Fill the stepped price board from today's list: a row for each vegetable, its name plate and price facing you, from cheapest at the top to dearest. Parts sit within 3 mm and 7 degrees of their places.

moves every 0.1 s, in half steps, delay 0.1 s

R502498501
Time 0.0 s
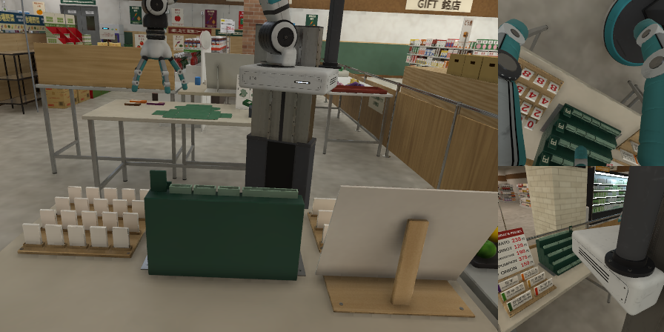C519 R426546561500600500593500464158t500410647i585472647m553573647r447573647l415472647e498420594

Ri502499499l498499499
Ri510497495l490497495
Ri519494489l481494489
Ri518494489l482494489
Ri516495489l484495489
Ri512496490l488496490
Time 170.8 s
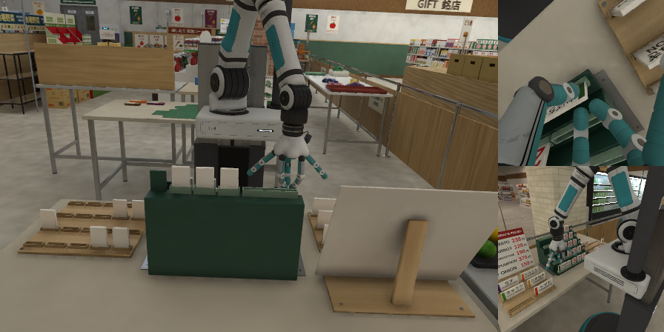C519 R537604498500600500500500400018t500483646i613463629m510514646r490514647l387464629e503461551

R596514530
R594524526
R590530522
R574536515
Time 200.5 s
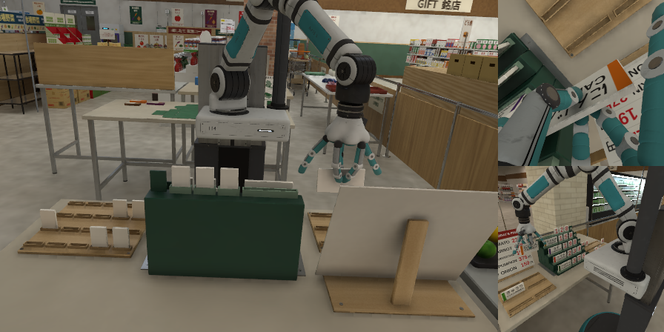C519 R560579458500600500500500400005t500489647i600468640m507509647r494508647l407470644e512471536

R427428458i496501502
R418436456i495502503
R411452458i494502503
R404472460
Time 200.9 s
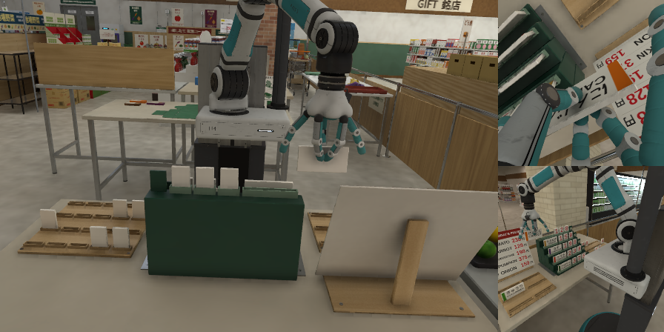C519 R545564448500600500500500400005t500489647i596469642m506509647r494508647l410471645e505468536

R406490464i496501502
R411506468500500500500i496501502
R425520476
R442526483
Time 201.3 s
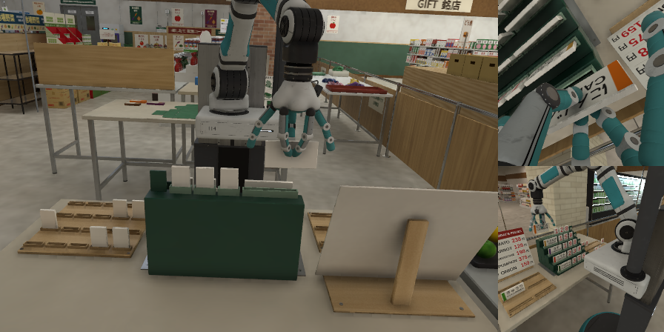C519 R525561440500600500500500400005t500489647i591470644m506509647r494508647l410471645e498468534

R465528490
R482530496
R494524501
Rm495494495r506490493
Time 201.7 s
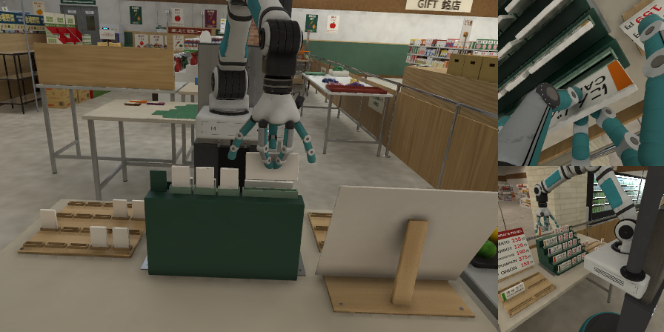C519 R517568437500600500500500400005t500489647i589471645m506509647r494508647l410471645e496470530

hold
hold
R498504503500498503500
R498512503499496504500
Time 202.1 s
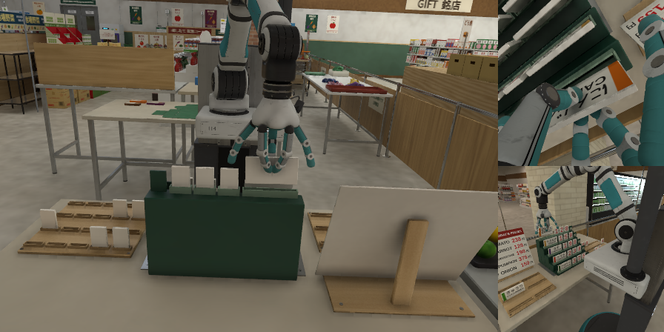C519 R517569437500600500500500400005t500489647i589471645m506509646r494508647l410471645e496470530

R499520502
R498526503500498500500
R498526503
R496520502
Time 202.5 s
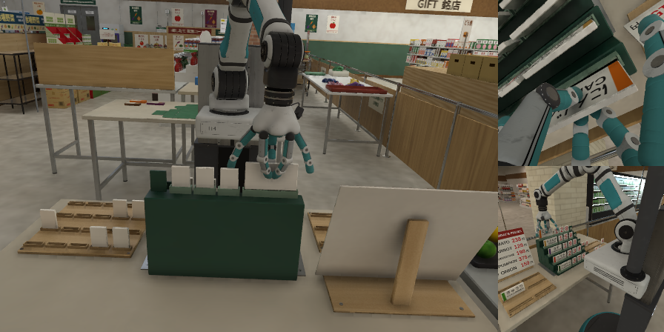C519 R517574437498600500502500400005t500489647i589471645m506509646r494508647l410471645e497471529

hold
R498500503
Rt500510494m495494497
hold
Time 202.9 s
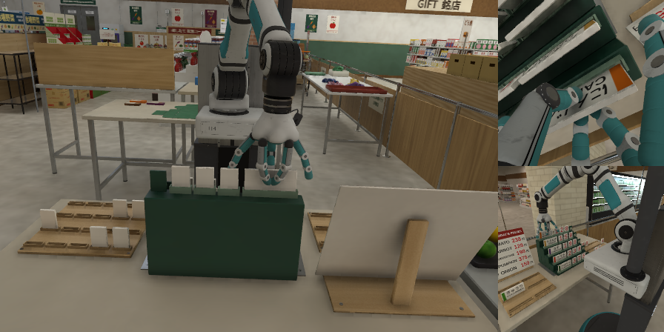C519 R517577437498600500502500400005t500489647i589471645m506509646r494508647l410471645e497472528

Rt500508495m497496497r504492495
Rt500503499m499499499r502497499
Rt500499500m500500499r500501500
Rm500501500
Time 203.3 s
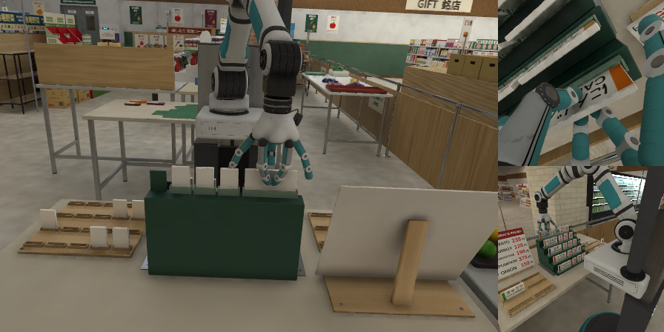C519 R517577437498600500502500400006t500489647i589471645m507509647r493508647l410471645e497472528

Rt500499499m500501499r499500499
Rm501501499r499501499
Rt500497500m502502500r498502500
Rt500493500i508498496m504505500r496506500l492498496
Ri513496492m504505500r496507500l487496493
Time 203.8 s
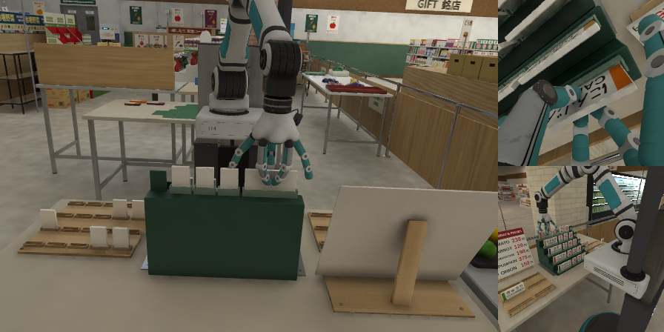C519 R517576437498600500502500400010t500486647i589471645m508511646r492510647l410471645e497472528

Ri516495490r497505500l487496492
Ri513496491l487496491
Ri511497492l489496491
R499494502i508497493
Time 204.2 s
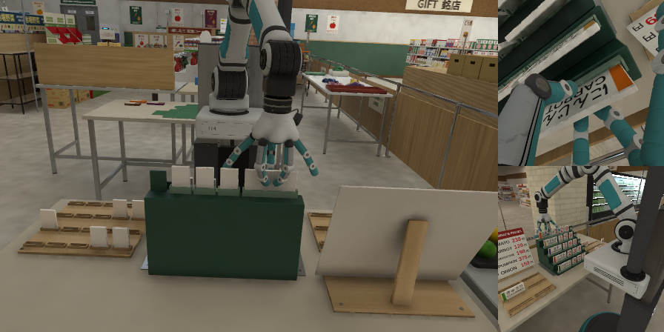C519 R517576437498600500502500400023t500480647i604466636m512515646r488516647l397467637e497472528

R499474502l494498495
R498450503i503499497
R494428511
R488420521
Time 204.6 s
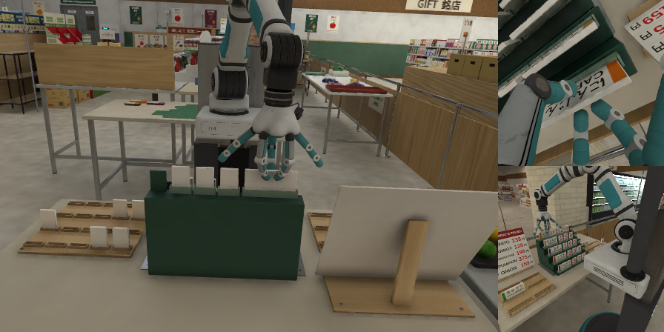C519 R517571437498600500502500400024t500480647i612464630m512516646r488516647l388464629e497470529

R479422537
R471434553
R463448573
R456460588
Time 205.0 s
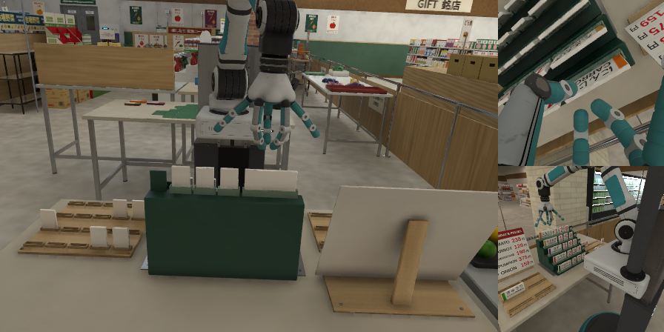C519 R513556444498600500502500400024t500480647i612464629m512516646r488516647l387463629e494464540

R452470597
R451478599
R451486599
R452490597
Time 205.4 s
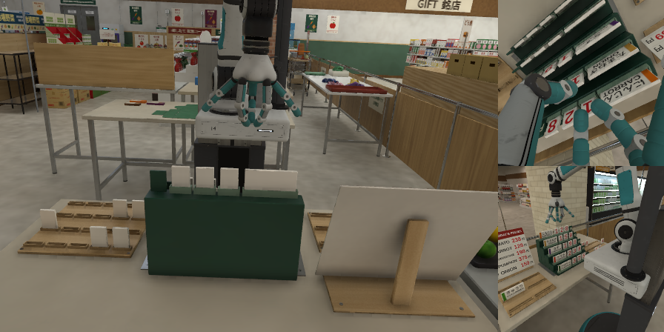C519 R504549464499600499502499400024t500480647i612464629m512516646r488516647l387463629e488456560

R456494588
R462496577
R471500559
R478500541
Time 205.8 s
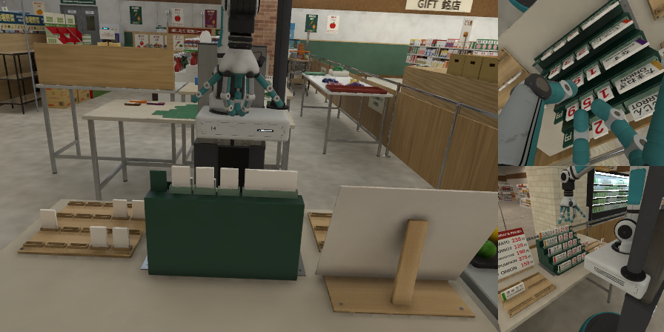C519 R495548482499600499502499400024t500480647i612464629m512516646r488516647l387463629e485454579

R487500523
hold
hold
hold
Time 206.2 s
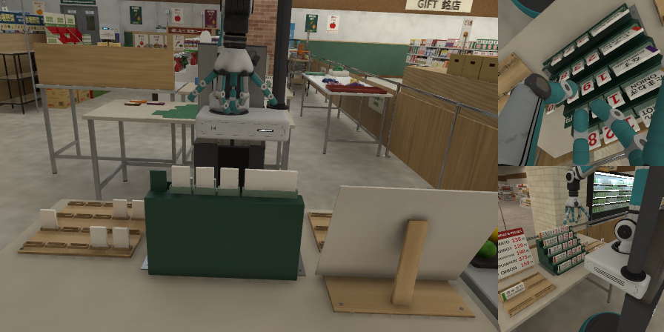C519 R492548488498600500502500400024t500480647i612464629m512516646r488516647l387463629e485454585

hold
R497498500
R497500500
R497500500
hold
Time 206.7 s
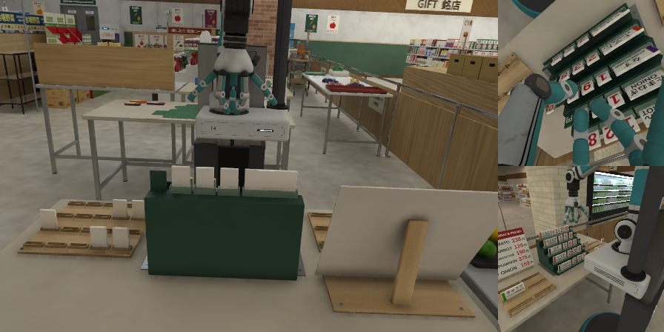C519 R492548488498600500502500400024t500480647i612464629m512516646r488516647l387463629e485454584

hold
hold
hold
hold
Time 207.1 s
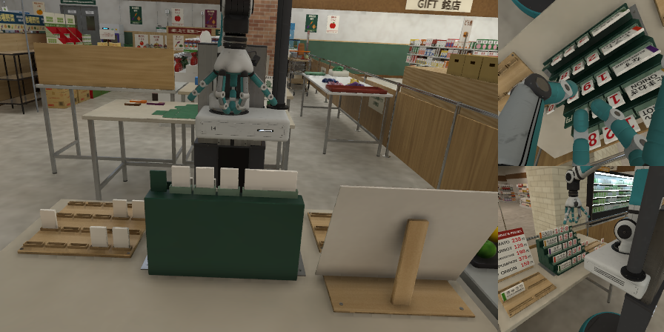C519 R492548488498600500502500400024t500480647i612464629m512516646r488516647l387463629e485454584

hold
hold
hold
hold
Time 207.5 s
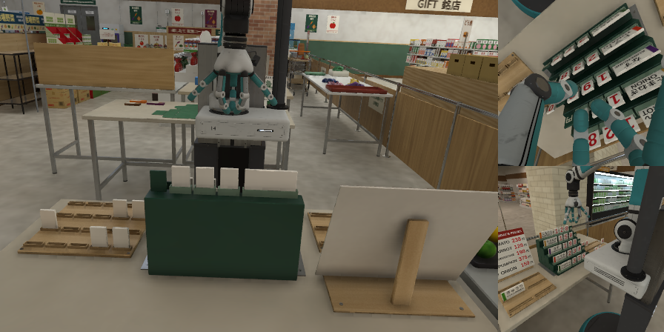C519 R492548488498600500502500400024t500480647i612464629m512516646r488516647l387463629e485454584

done
